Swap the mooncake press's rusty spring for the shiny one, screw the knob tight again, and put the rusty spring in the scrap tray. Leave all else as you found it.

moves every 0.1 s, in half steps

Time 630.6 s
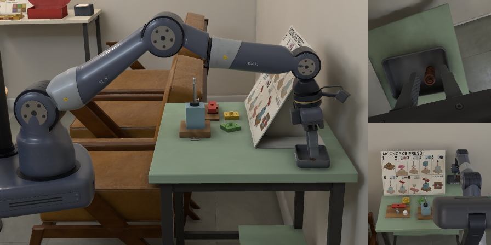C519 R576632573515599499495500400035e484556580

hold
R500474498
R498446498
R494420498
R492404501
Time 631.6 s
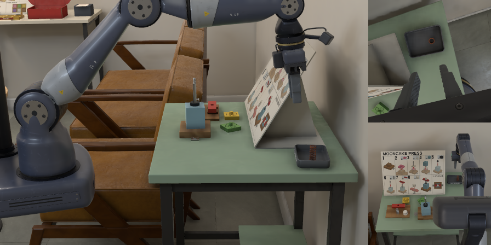C519 R562597578513599499495500400035e472539582

R420482564500500504500
R421498576
R427508579500500504500
R434514581500500504500
R438516585500500504500
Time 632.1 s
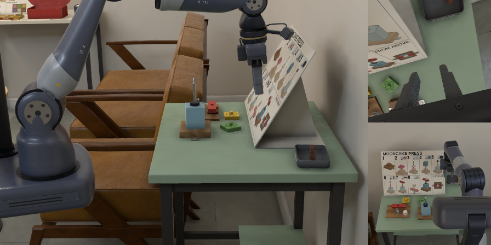C519 R544598597511599499495500400035e455525591

R442518584502500504500
R446522586502500504500
R448522588500500504500
R450522590500500504500
R450522592500500504500
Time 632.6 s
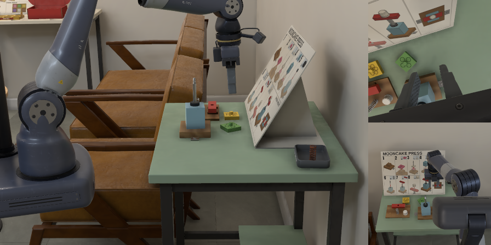C519 R528605624507600500495500400035e448521599

R455524594500502504500
R457524593502500504500
R458524591502500504500
R459524593500500504500
R463526593500500504500
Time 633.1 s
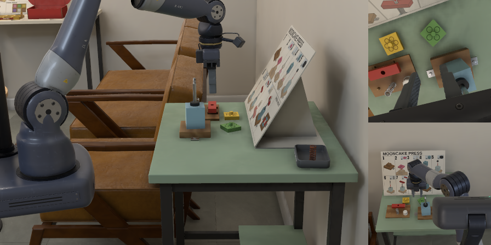C519 R516612651503600499494500400035e446523609

R465526595
R465524593502500502500
R467526593
R470526588500500502500
R477524570
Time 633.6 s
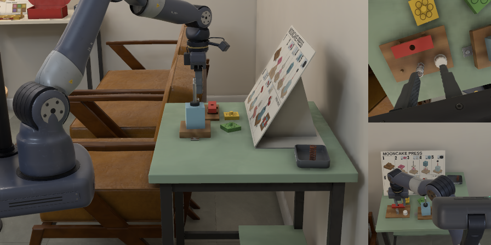C519 R508620676501600499494499400035e448529623

R485520545
R493510519
hold
R500498496502500500500
R500498498
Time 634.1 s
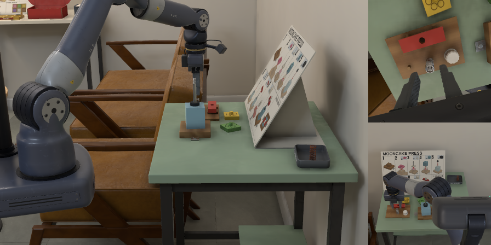C519 R506622681501600500494500400035e448532627

R498500498
R498514498
R500530498
R500534498
R498530496
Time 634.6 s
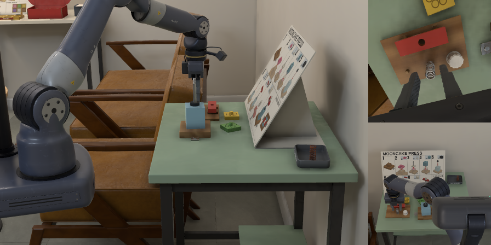C519 R506628681501600500494500400035e450533628

R498522496
R500514498
R500506498
hold
hold
R498498498500500500478
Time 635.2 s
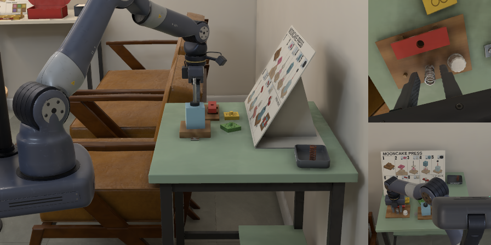C519 R506631681501600500494500400035e451534629

hold
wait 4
R500498498500500500496
hold
hold
hold
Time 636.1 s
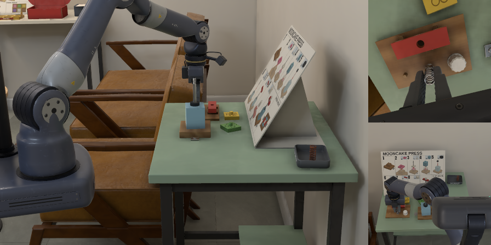C519 R506631681501600500494500400016e451534629

hold
hold
hold
R498498496
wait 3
R500476498
R500452496
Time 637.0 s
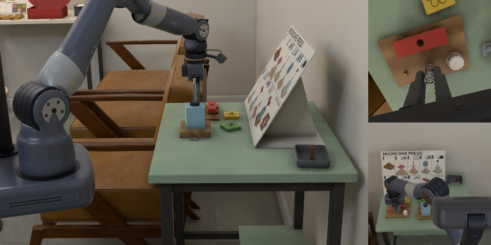C519 R506629681501600500494500400016e450534628

R499430486
R498420472
R497418452
R493422434
R492428420
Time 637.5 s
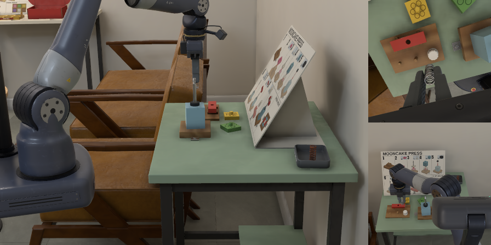C519 R506609671501600500494500400016e443525619

R494432414
R494438412500498500500
R494444410
R493448408
R494458414
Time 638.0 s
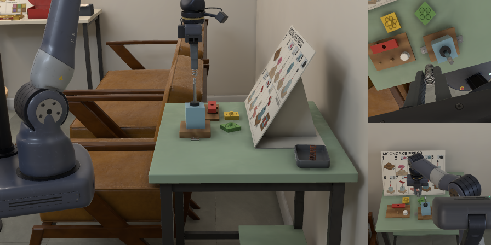C519 R504593647501600501495501400016e433516603

R495476434
R497494456
R498502478
hold
hold
hold
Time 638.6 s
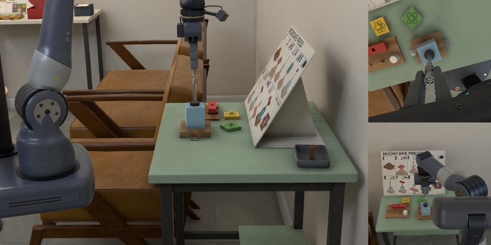C519 R504590637501600500495500400016e429514599

hold
hold
R498502498
R498504498
R500506498
R500510498
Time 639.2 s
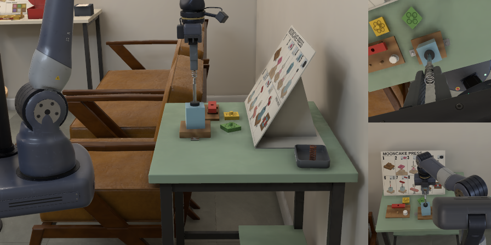C519 R504591636501600500495500400016e429514599

R500510498
R498510498
R498510498
R500510500
R500510500
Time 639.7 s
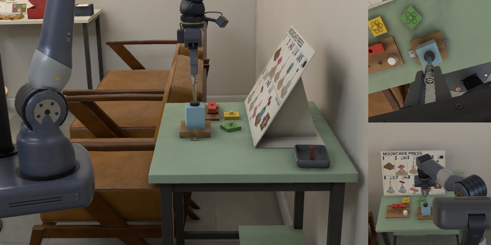C519 R504595637501600500495500400016e430514599

R498510498
R498510498
R500508498
R500504498
hold
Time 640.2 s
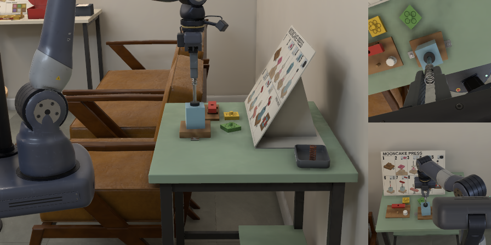C519 R504597636501600500495500400016e431514599

hold
R500520498
R498542500
R498548500
R498544498
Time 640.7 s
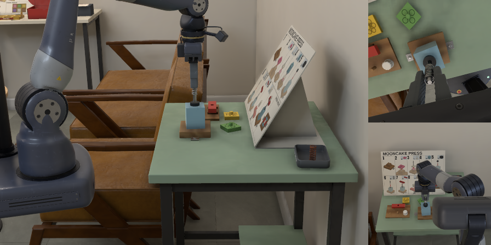C519 R503605637501600500495500400016e433515600

R500532498
R500520498
R498510498
R500504498502500500519
hold
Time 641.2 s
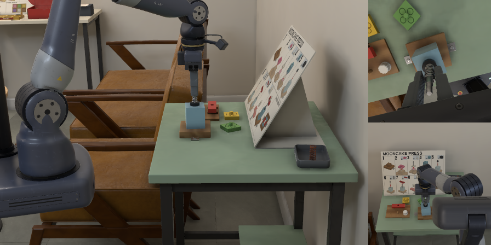C519 R504610637501600501495501400024e434516601

hold
hold
hold
hold
R498476498
R498450498
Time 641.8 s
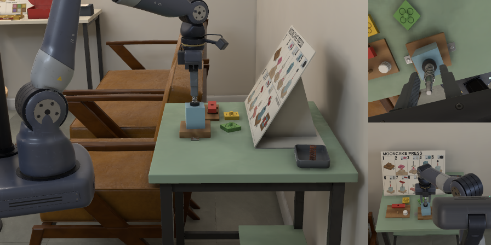C519 R504608636501600501495501400035e434516601

R500428500
R502420502
R505426512
R510442527500500500516
R516480549
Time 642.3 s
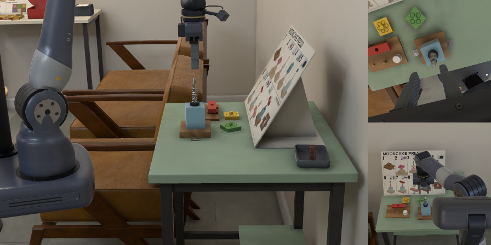C519 R504590638502600501495501400035e431514600

R523516569500500500529
R528546576
R527560572500500500527
R525566570
R523568567500502500522
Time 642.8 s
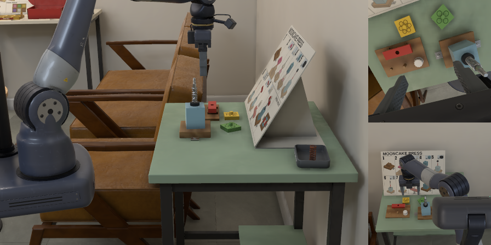C519 R511599657501600500495500400078e443522613

R523572565
R521574563
R520574561
R518570553
R513558537
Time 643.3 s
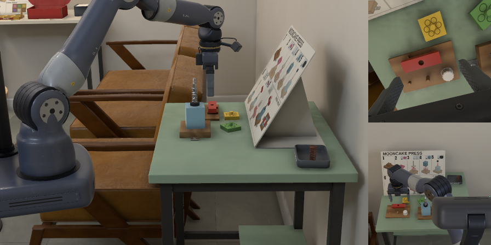C519 R518622677501600500494500400095e455536626

R507540520
R503520508
hold
hold
hold
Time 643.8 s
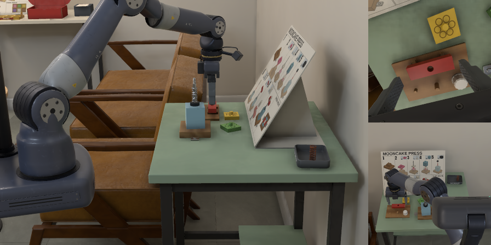C519 R519627680501600500494500400095e457539629

R500512496
R500526496
R500528496
R498524496
R498518496
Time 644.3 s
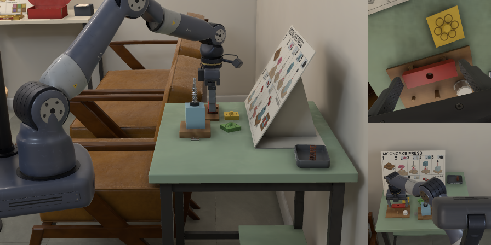C519 R519634680501600500494500400095e458541630

R498512498
R500506498
hold
hold
R498496498500500500484
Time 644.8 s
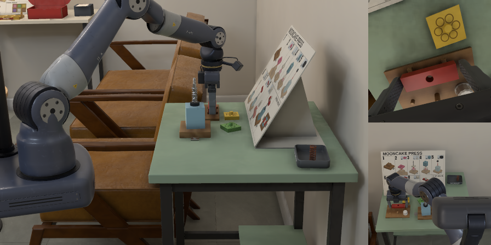C519 R519635680501600500494500400095e459542630

hold
hold
R500498498
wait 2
R498476496
R497452492
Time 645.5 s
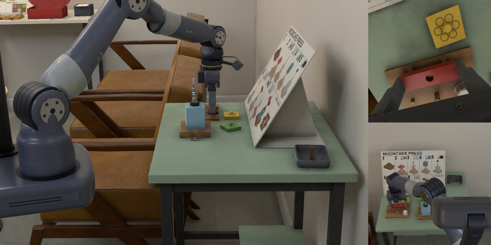C519 R519634680501600500494500400083e458541630

R490430477
R485420457500498500500
R480414443500496500500
R478420439500494500500
R475424434500494502500
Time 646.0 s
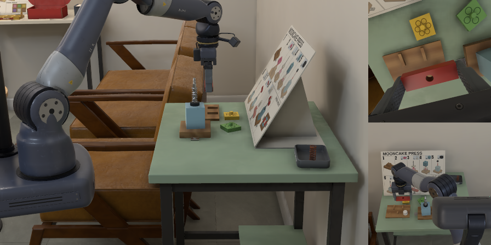C519 R515615670501600500496501400083e449528619

R473428428500494502500
R470434422500494500500
R470442416498494500500
R470454412
R470470416500496502500
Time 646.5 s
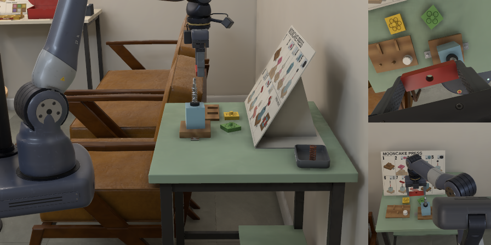C519 R507596647501600500502500400083e436517605

R475490434
R483508457
R492510478498500500500
hold
hold
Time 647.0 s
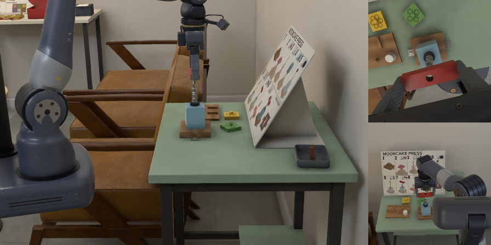C519 R504596636500600500503500400083e431514599

hold
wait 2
R498500498
R500504498
R500506498
R500508498
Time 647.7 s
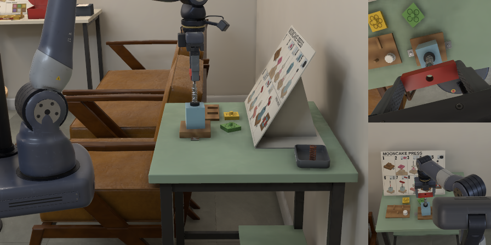C519 R504597636500600500503500400083e431515600

R498508498
R498508500
R500508500
R500510498
R500510498
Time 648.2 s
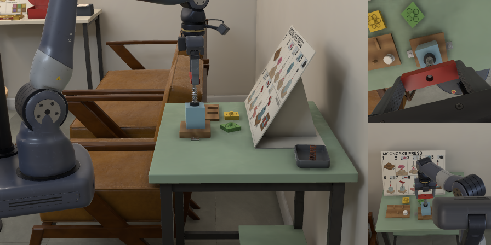C519 R504600637500600500503500400083e432515600

R498508498
R498508498
R500508498
R500510498
R500510498
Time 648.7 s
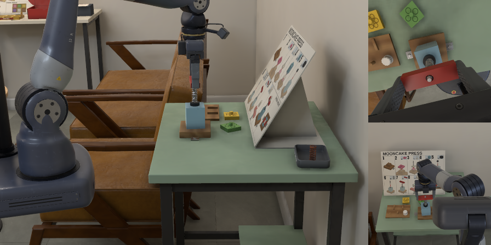C519 R504603636500600500503500400083e433515600

R498508500
R498508500
R500506498
hold
hold
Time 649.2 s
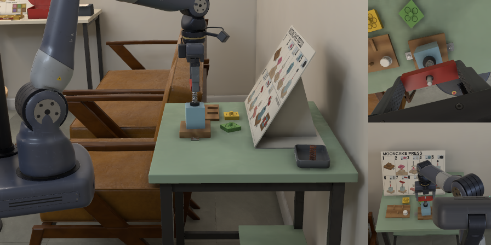C519 R504605637500600500503500400083e433515601

hold
R498500498500500500513
hold
hold
hold
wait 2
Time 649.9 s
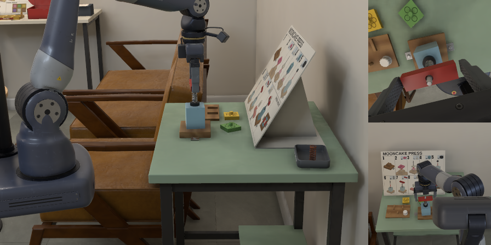C519 R504605636500600500503500400096e433515601

R500472498
R500448502
R501444514
R500454532500500500484
R502474562500502500500
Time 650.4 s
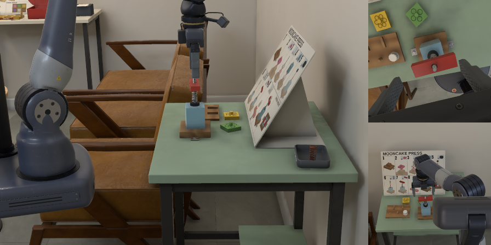C519 R504594640501600500503500400095e431515601

R504498588500504500469
R505528596500506500500
R504554586500506500471
R503578568502506498500
R504590550502506498482
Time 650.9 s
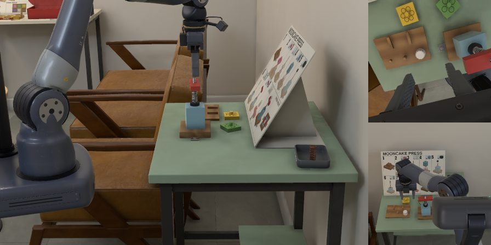C519 R505604663501600500498500400049e440521614

R502598530502506500500
R501598518502506500500
R498576506
R498552500
R498524498
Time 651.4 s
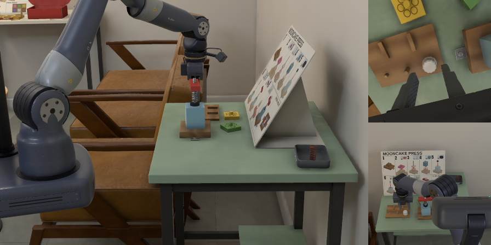C519 R505627669501600500494500400040e447528621

R500506498
hold
hold
R500514498500500500494
R500530498
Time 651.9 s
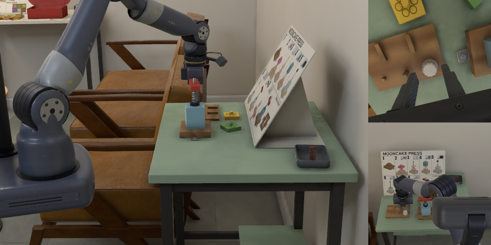C519 R506630669501600500494501400036e448529622

R500532498
R500526498
R500520498
R498514498
R498506498
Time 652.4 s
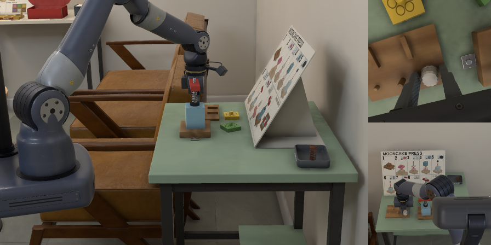C519 R506636669501600500494500400034e451531623

hold
hold
R500498498500500500488
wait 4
R498498498500500500495
hold
hold
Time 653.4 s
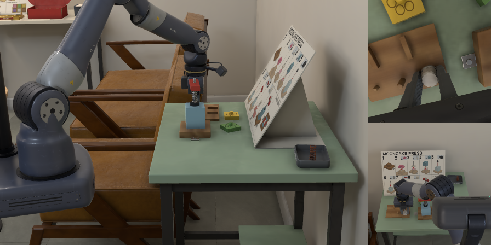C519 R506636669501600500494500400026e451531624

R500498498
R500494498
R500474498
R500448498500494500500
R500428494500462500500
R499418490500426500500
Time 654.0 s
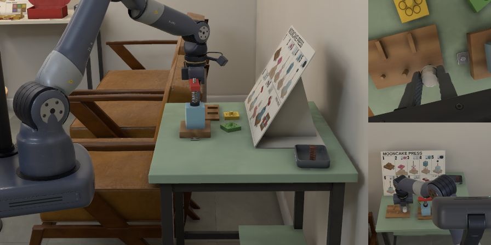C519 R506627669501600500507500400026e448528621

R497426488500408500500
R497436486500402500500
R499446482500402500500
R499450480500402500500
R496456478500400500500
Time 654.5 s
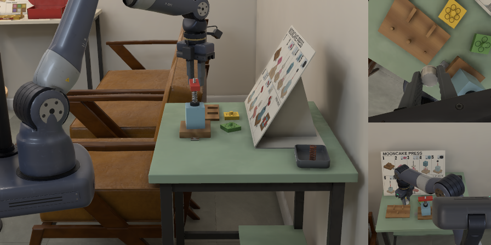C519 R505610665501600501583499444026e442523615

R496458476500400500500
R498460472498400500500
R498462468498400500500
R497468464500400500500
R497470458500398500500
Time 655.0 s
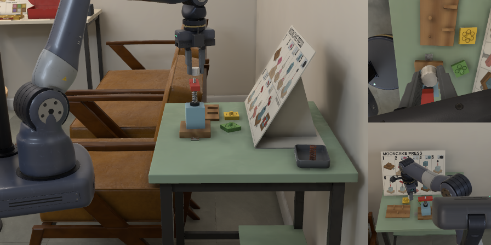C519 R505599657501600500594499535026e438519609

R497472454500400500500
R494476450500402500500
R494482442500402500500
R495486436500404500500
R496500442500426500500
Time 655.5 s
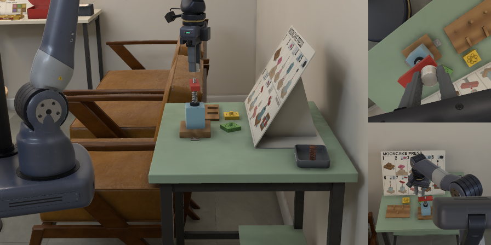C519 R504594642501600501527499596026e432515601

R497512456500454500500
R498510476498478500500
hold
R498500498500498498500
hold
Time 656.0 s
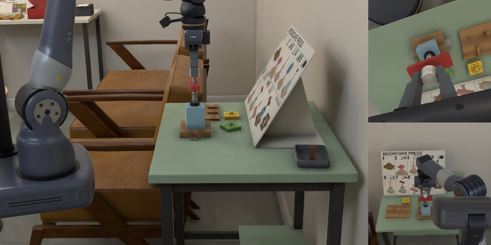C519 R504596636501600500505500600026e430514599

hold
hold
R498502500
R496504498
R498506498
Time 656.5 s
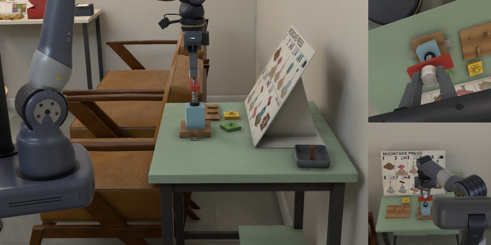C519 R503596636502600500505500600026e430514599

R500506498
R500508498
R498508498
R498510498
R498508498
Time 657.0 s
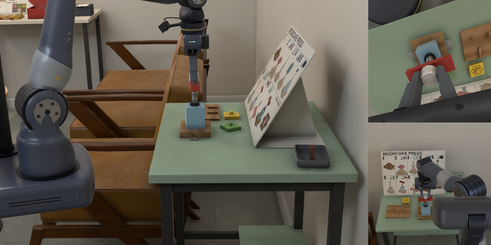C519 R503599636502600500505500600026e431514599

R500504498
R500500498
hold
hold
R500500498500514500500
R500500498500534500500
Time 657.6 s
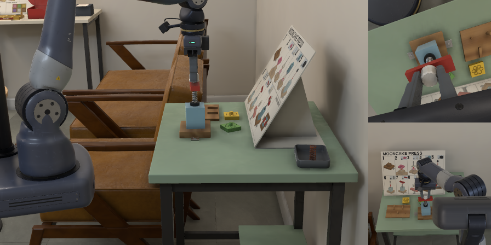C519 R503599636501600500507499600026e431514600

R498500498500564500500
R498500498500594500500
R498500498500606500500
R498500498500608502500
R498500498500610502500
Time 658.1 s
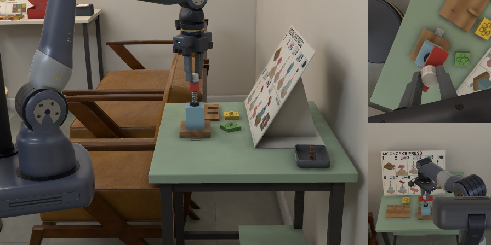C519 R503599636501600500581499559026e431514600

R500500498500608500500
R500500498500610500500
R500500498500610500500
R498500498500610500500
R498500498500612500500
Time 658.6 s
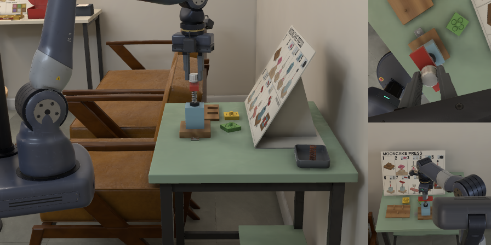C519 R503599637502600500592499461026e431514600

R500500498500610500500
R500500498500610502500
R500500498500610502500
R498500498500608500500
R498500498500608500500
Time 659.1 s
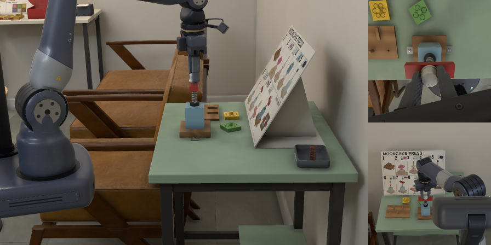C519 R504599637501600500522500403026e431515600

R498500498500608500500
R498500498500610500500
R498500498502610500500
R500500498502610500500
R500500500500610502500
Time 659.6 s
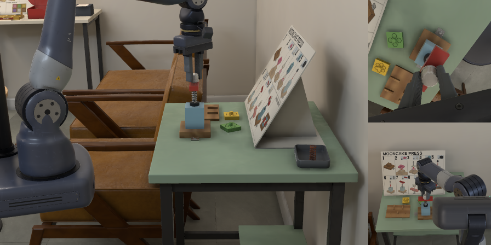C519 R503599636502600501428502431026e431514600

R500500500500610502500
R498500498500608500500
R498500498500610500500
R498500498500612500500
R498500498500610500500
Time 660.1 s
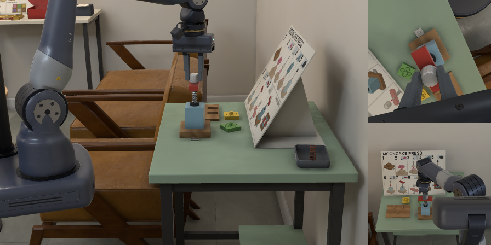C519 R503599637501600500407501538026e431515600

R498500498500602500500
R498500498500564500500
hold
hold
hold
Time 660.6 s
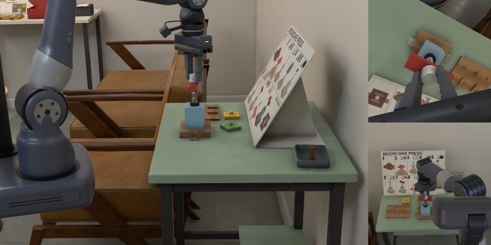C519 R503599637501600500436501577026e431514600

R500500498500454500510
R500500498500408500509
R500500498500392500500
R500498498500394500500
R500498498500394500500
